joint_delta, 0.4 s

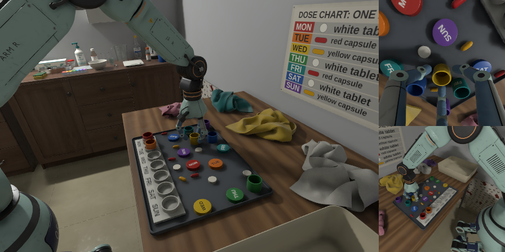R joints -4 36 89 -1 45 -86, 527 41 814, 0 1 -100, 0 100 1, 48, tips 0 -32 146, 27 16 147, -28 16 146. Torso joints 209. Camera 157 -511 1220, 47 74 -48, 83 -56 -6

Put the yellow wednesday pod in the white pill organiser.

R500500500500500500489t500506500i496497500m504498500
